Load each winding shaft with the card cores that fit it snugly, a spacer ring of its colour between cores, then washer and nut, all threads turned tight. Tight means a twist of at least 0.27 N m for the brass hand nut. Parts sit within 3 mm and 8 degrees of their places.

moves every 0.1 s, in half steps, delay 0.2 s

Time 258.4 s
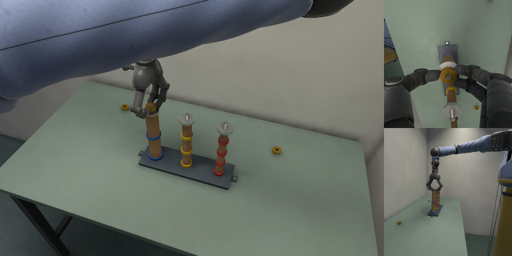C545 R472655425500600499543501590027t500472658i515522660m485522661e543529354

R498496498500404500500i500504499m500503499e498496504
R498498498500402500500
R498498498500402500500
R500498498502402500500e498490500
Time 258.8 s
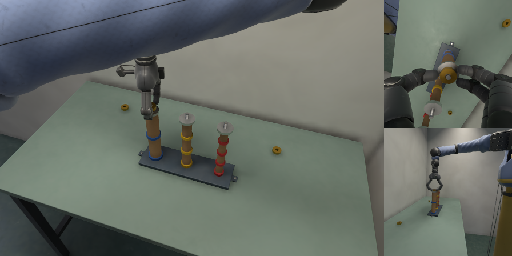C545 R472655425500600499492501600036t500470658i515528660m485528660e543528354

R498496498502400500500
R500496498500402500500e498494504
R500496500500402500500
R498498500500402500500e498494504
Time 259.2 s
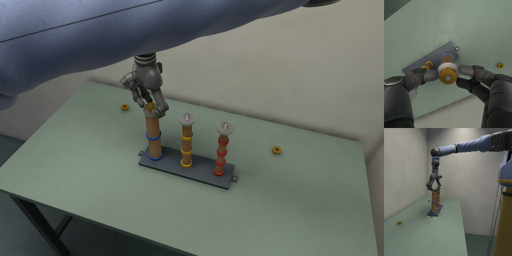C545 R472655425500600500429500570036t500470658i515528660m485528660e543526354

R498498498500402500500
R498498498500402498500e496494508
R500496498502402500500
R498498498500402500500e498492504
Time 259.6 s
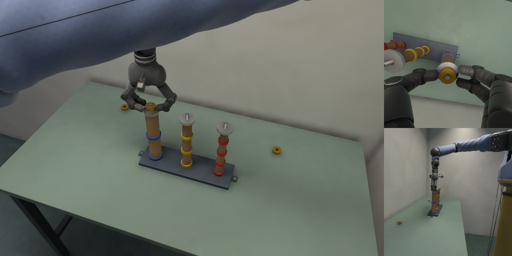C545 R472655425499600499400499508036t500470658i515528660m485528660e542524355

R500498498500402500500
R498496500500402500500e498494504
R498496498502402500500
R498498496502402500500e496492504
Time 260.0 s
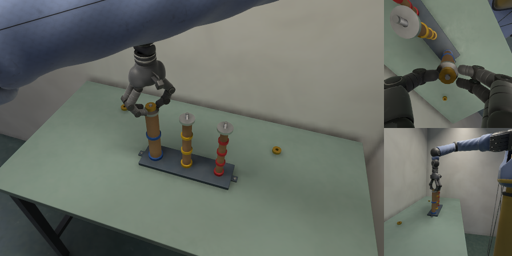C545 R472655425499600499419499441036t500470658i515528660m485528660e541522356

R500498496500402498500
R498496498500402498500e496494508
R498498498500402500500
R498498500500402500500e498494504
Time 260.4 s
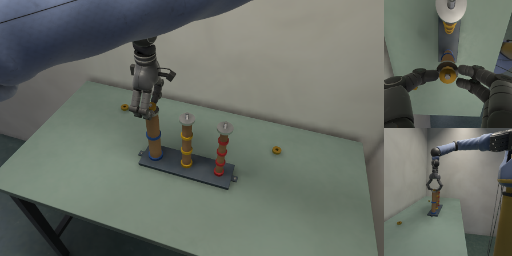C545 R472655425500600500477499403036t500470658i515528660m485528660e541519357

R500496500500402500500
R498496498500402500500e496492506
R498498496500402500500
R498498498500402500500e496494506
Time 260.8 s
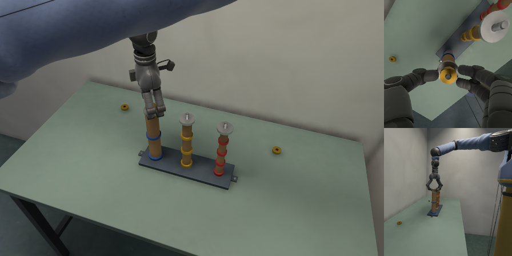C545 R472655425500600499546500411036t500470658i515528660m485528660e540517358

R500496498500402500500
R498496498502402500500e496492502
R498496498502402500500
R500498498500402500500e496490504
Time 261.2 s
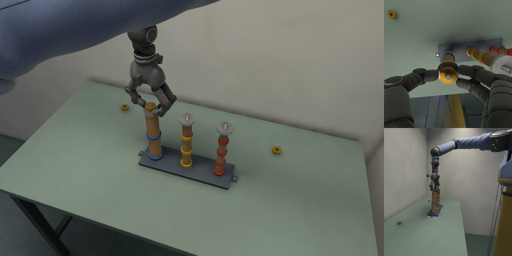C545 R472655425500600499592500462036t500470658i515528660m485528660e539515359

R500498498500402500500
R498498498500404500500e496494506
R498496498500434500500
R500496498500472500500
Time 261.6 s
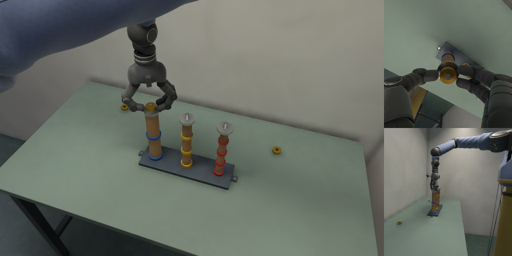C545 R472655425500600500595500531036t500470658i515528660m485528660e538512359

hold
hold
R498498498500502500500t500504500i500498500m500498500
R500498496500504500500t500507500i500496500m500495500
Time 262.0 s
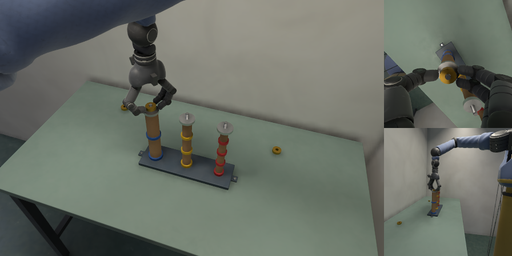C545 R472655425500600500582501558036t500470658i515528660m485528660e538511359

R500498496500508500500t500506500
R500498498500510500500t500499500i500496500m500495500
R500498500500516500500i500496500m500495500
R500498500500526500500i500496500m500500501
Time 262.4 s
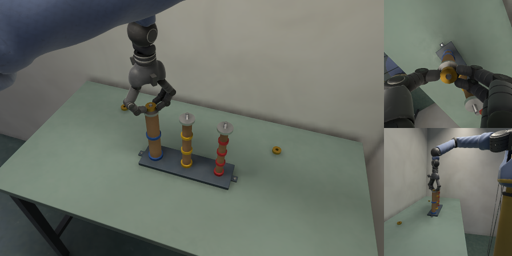C545 R472655425499600499584501555028t500474659i515525660m485524660e538511359

R498498498500552500500i500496501m500501500e504512500
R498498496500580500500i500496501
R498498496500596500500t500502499i500501500m500499499e504514498
R500498496500598500500t500505499i500499499m500496499
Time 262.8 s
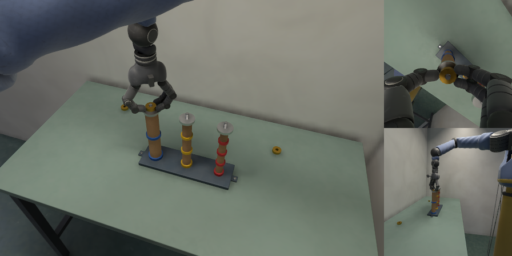C545 R472655425499600499596501529028t500472659i515521660m485523660e538512359

R498498496500598500500t500507498i500497498m500494498e504514498
R500496496500598500500t500507498i500495498m500494498
R500496496500600500500t500507497e504516498
R500496496500600500500t500507497i500494498m500494498
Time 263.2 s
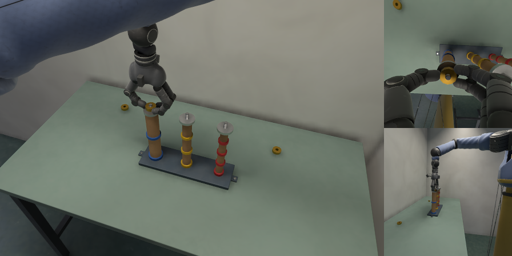C545 R472656425499600500592500460024t500474658i515521660m485521660e539514358

R498496496500598500500t500508497e504518500
R498496496500598500500i500494498
R498498496500598500500e504512498
R498498496500598500500
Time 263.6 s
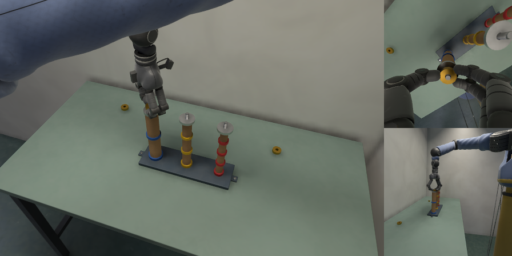C545 R472655425499600500544500410023t500475659i515520660m485520660e540517357

R498496496500598500500e502518500
R498496496500600500500
R498498496500598500500e504512498
R498498496500598500500
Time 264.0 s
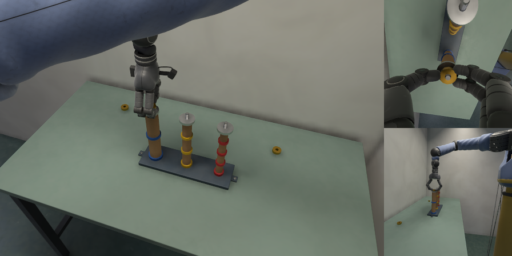C545 R472655425499600500474499403023t500475659i515520660m485520660e541519356

R498496496500598500500e502516500
R498496496500600500500
R498498498500598500500e504516498
R498496498500598500500
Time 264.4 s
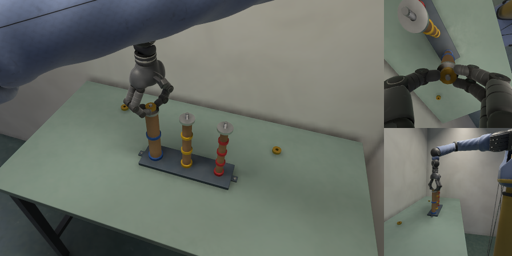C545 R472656425499600500418499443023t500474659i515520660m485520660e541521356

R498496498500598500500e502514500
R498498498500598500500
R498496498500600500500e502514500
R498496498500600500500
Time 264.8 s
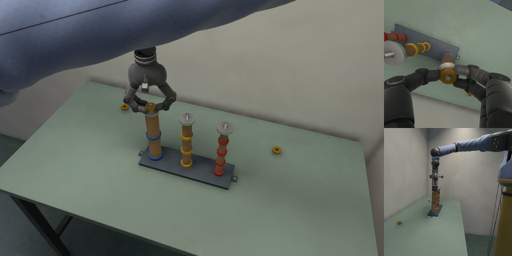C545 R472656425500600500401500510023t500475659i515520660m485520660e542524355

R498498498500598500500e504514498
R498496498500598500500
R500496498500598500500e502514500
R500496498500598500500
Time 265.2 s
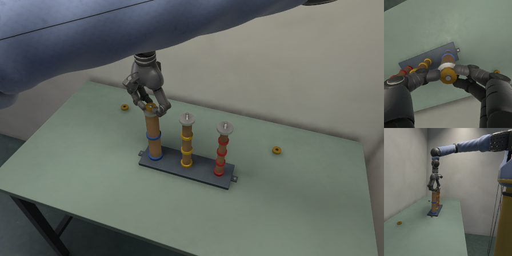C545 R472656425500600500431500573023t500475659i515520660m485520660e543526355

R500496498500598500500e502512498
R500496498500600500500
R500496498500600500500e504514496
R500496496500596500500
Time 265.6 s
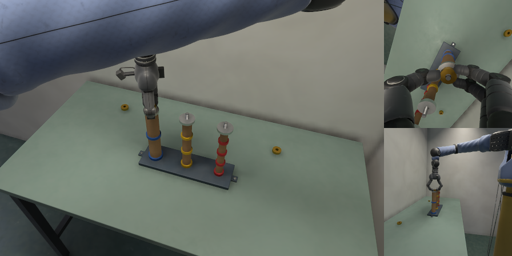C545 R472656425500600499495501600023t500475659i515520660m485520660e543528354

R500496496500566500500
R500496496500530500500
hold
hold
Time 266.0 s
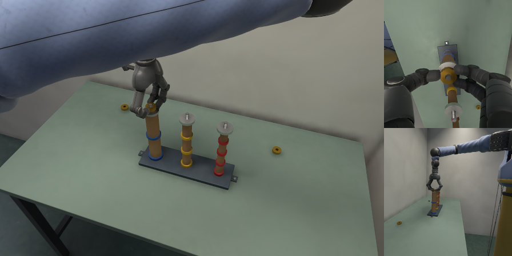C545 R472656425500600499549501587023t500475659i515520660m485520660e543530354

R500496498500496500500t500506497i500495498
R498496498500494500500t500503499i500498499m500498499
R498496498500492500500t500499500i500501500m500501500
R498496498502490500500t500498500i500502500m500502500
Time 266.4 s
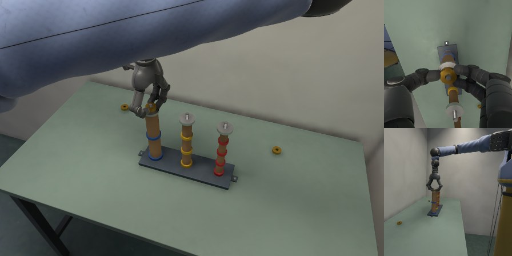C545 R472656425500600499549501587023t500475659i515520660m485520660e543530354

R498496498502482500500t500497500i500503500m500503500
R500496498500470500500t500496500i500504500m500504500e502504498
R498496498500442500500t500496500i500507500m500507500
R498498498500418500500t500498500i500505500
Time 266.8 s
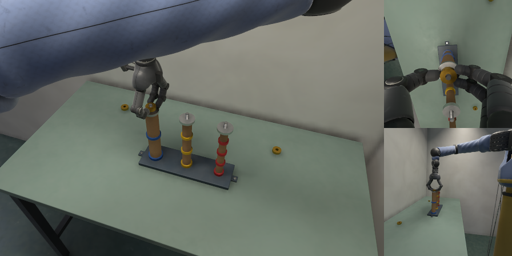C545 R472655425500600500540500592028t500472659i515523661m485523660e543529354

R498498498500404500500m500503500e496492506
R498498498500402500500t500501500
R498496498500400500500e498496504
R500496498500400500500
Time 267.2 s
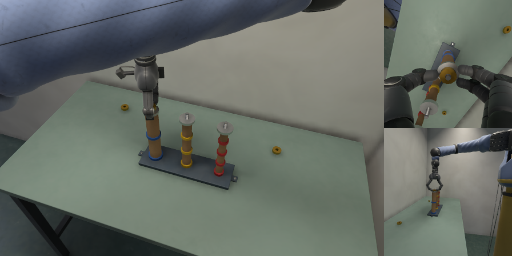C545 R472655425500600500483500599037t500469659i515528661m485529660e543528354

R500496498500402500500e498494502
R500498498500402500500
R498498498500402500500e498492504
R498496498502400500500
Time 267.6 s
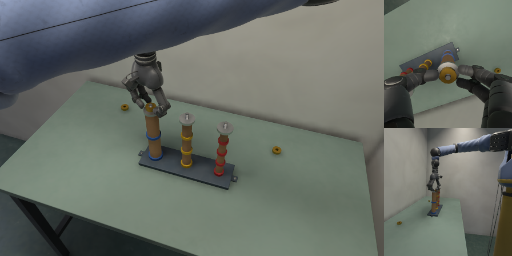C545 R472655425499600499423500564036t500470659i515528661m485529660e543526355

R498498498502400498500e498492504
R500498498500402498500
R498496498500402500500e494494508
R498496498500402500500
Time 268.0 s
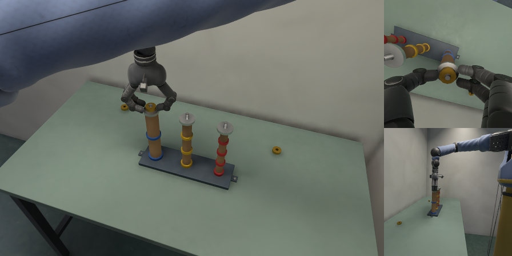C545 R472655425500600500400500497036t500470659i515528661m485529660e542524355

R498498498500400500500e498494504
R498498498500400500500
R498496500500402500500e498492504
R498496498500402500500
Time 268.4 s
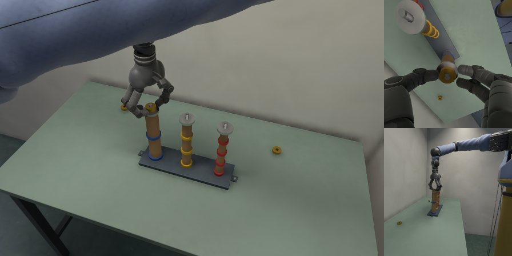C545 R472655425500600499426499432036t500470659i515528661m485529660e541522356

R498498498500402500500e498492504
R500498498502400500500
R500496498502400500500e496496504
R498496498500402500500
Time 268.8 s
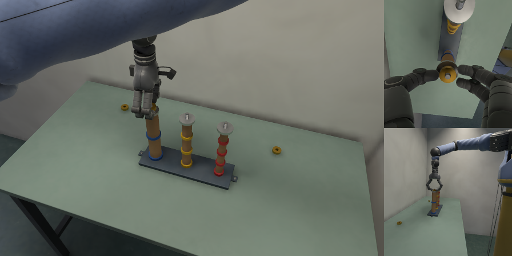C545 R472655425499600499488499401036t500470659i515528661m485529660e541519357

R498498498500402500500
R498498498500402500500e496494506
R500498498500400500500
R498496498502400500500
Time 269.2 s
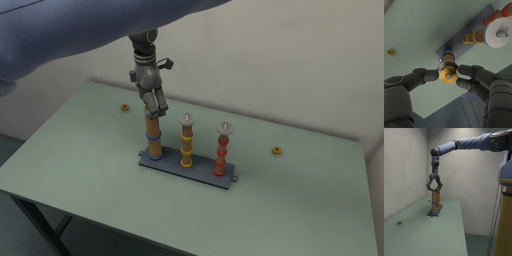C545 R472655425500600499556500417036t500470659i515528661m485529660e540517358

R500496498502402500500e496488502
R498496498500402500500
R498498498500402500500e496496506
R500498498500402500500
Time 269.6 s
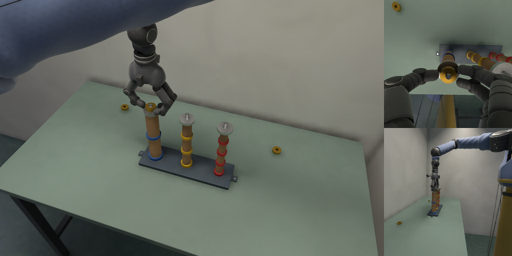C545 R472655425499600500596500474036t500470659i515528661m485529660e539515358

R500498498500402500500e496496506
R500496498500404500500
R498496498500432500500
hold
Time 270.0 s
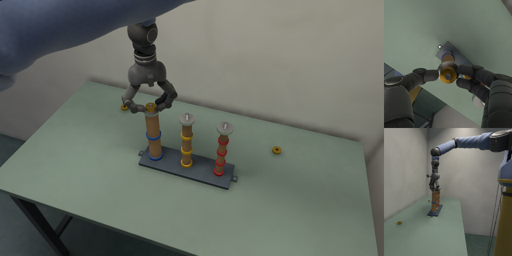C545 R472655425500600499590501543036t500470659i515528661m485529660e538513359

R498498498502494500500
hold
hold
R498498498500502500500t500503500i500497500m500497500
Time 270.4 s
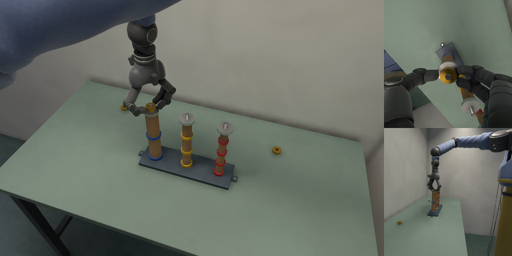C545 R472655425500600500579500562036t500470659i515528661m485529660e538511360

R498498498500504500500t500505500i500494500m500495500
R498498498500508500500m500495500
R500498498500510500500t500499500i500494500m500495500
R500498498500516500500i500494500m500495500
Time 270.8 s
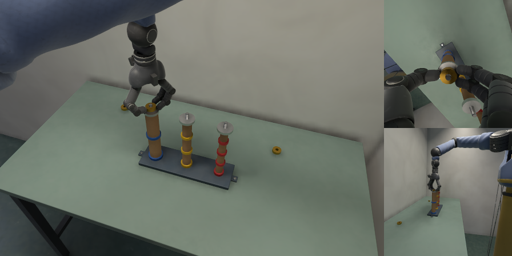C545 R472656425500600500580501560030t500473659i515525661m485525660e538511360

R500498498500526500500i500494499m500500499e502510500
R498498498500554500500t500501499i500499499m500499499
R498498496500584500500t500507497i500496497m500495497e504518500
R498496494500600500500t500512495i500493496m500490496
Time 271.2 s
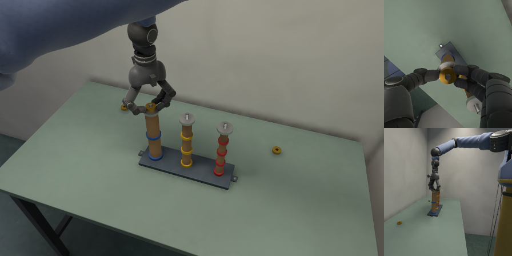C545 R472656425499600500588501547027t500472659i515519661m485523660e538512359

R498496494500602500500t500515493i500489494m500487494
R498496494500602500500t500513494m500488495e504514498
R498496494500604500500t500514493i500487494m500487495
R498496494500604500500e506516496
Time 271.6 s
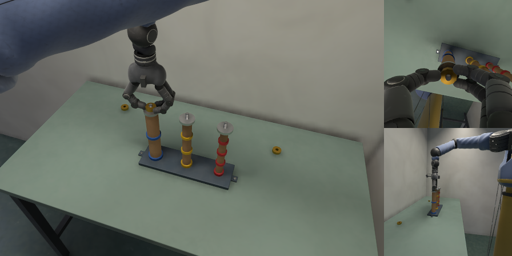C545 R472656426500600500598500479022t500476658i515519659m485521659e539514359

R498496494500602500500
R496496494500602500500e504514498
R496496494500602500500
R496496494500602500500e504516498
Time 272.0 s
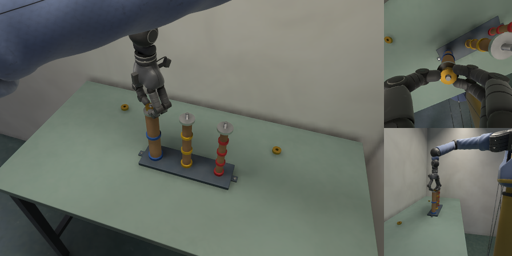C545 R472656425500600499558500419021t500476658i515518659m485521660e540517358

R496496496500602500500
R496496496500604500500e504514498
R496496496500604500500
R494496496500602500500e502516502
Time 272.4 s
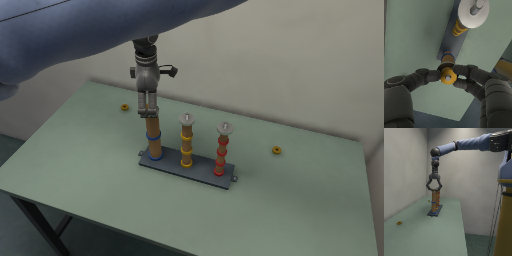C545 R473656425499600499489499401021t500475658i515518659m485520660e541519357

R494496498500602498500
R494496498500604500500e504516498
R494496498500600500500
R496496498500590500500
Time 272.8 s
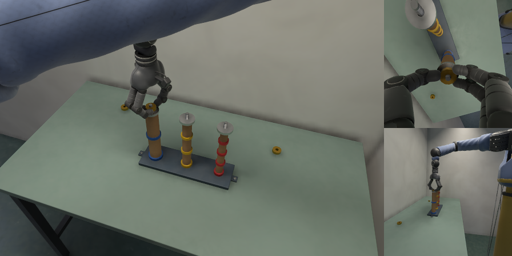C545 R473656425500600499426499433021t500475658i515517659m485520660e541521356

R496496500500584500500e502512502
R494496500500582500500
R496496500500568500500i500490495
R496496502500538500500
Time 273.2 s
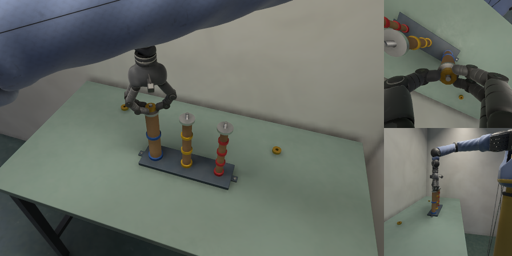C545 R472656425499600500401499489022t500475658i515517659m485521660e542523355

Rt500516492m500484493
hold
R498496506500504500500
hold
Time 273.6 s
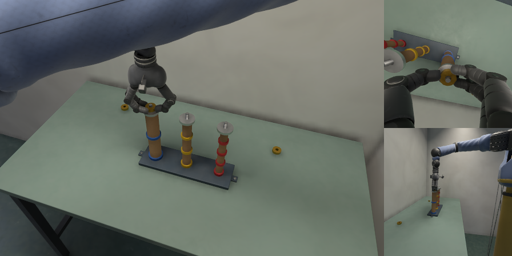C545 R472656424499600500401499511020t500475658i515514659m485522660e542524355

hold
R496494506t500509496i500496498m500490496
Rt500501500i500499500m500499500
Rt500499500i500501500m500501500
R498494506t500498500i500503500m500502500
R498494506t500497499i500504499m500503499
Rt500494499i500512499m500506499
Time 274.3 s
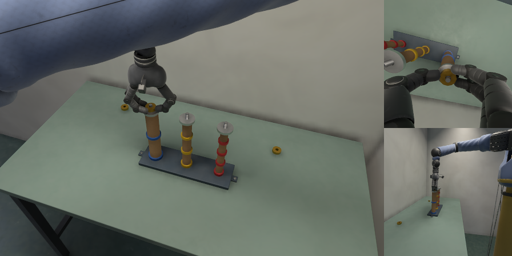C545 R472656424499600500401499512023t500474659i515515660m485524661e542524355

Ri500515500m500506500
R496490506t500498500i500515500m500503500
R500472500i500507500e502502494
R508452498t500502501i500501501m500499500e505496482
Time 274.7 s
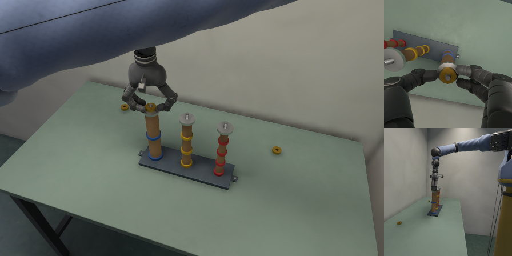C545 R472655425499600500401499513038t500468658i515527659m485529660e542524355

R544446500500502500500i500498501e514486455
R584456502500504500500e515480441
R610474505500504500500i500498500e515480437
R616492507500506500500e512482447
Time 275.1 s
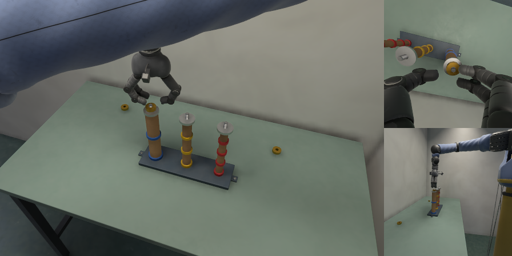C545 R478647426499600500401499514038t500470659i515530660m485529660e544522350

R616506507500506500500e508488458
R613516509500506500500e507494468
R610528507e505498478
R606536507502504498500e504504490
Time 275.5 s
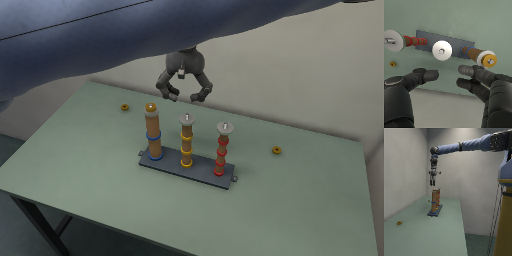C545 R502646427498600500402499518037t500470659i515529660m485529660e546518338

R604546507502506498500e502514502
R600554508502506498500e501518512
R596560508502504498500e501524516
R592562506502504498500
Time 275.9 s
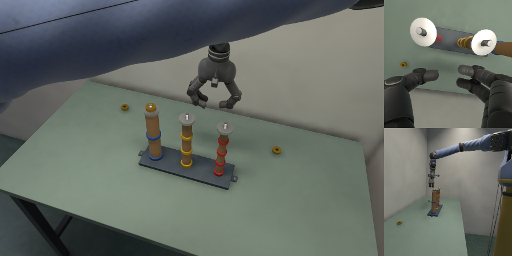C545 R525655429498600500402498521037t500470659i515529660m485529660e547518333

R590564506502504498500
R592566506500504498500
R592566506500506498500e496540540
R592566508502506500500e496546540
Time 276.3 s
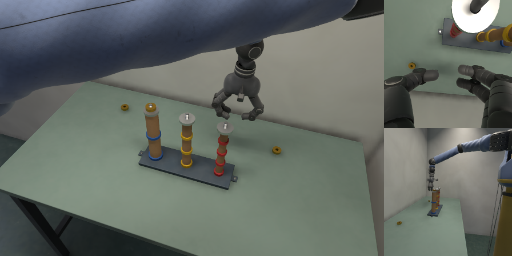C545 R545669431498600500403498524037t500470659i515529660m485529660e548522336

R592564508e494544542
R592564506502504498500e490550552
R590564506
R588568506500504498500
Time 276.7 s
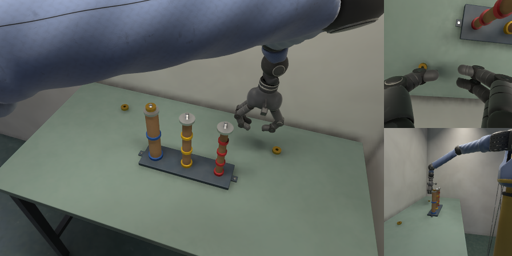C545 R565683432497600500404497527037t500470659i515529660m485529660e547530343

R584572506500506498500
R576574507
R554564504
R528548503
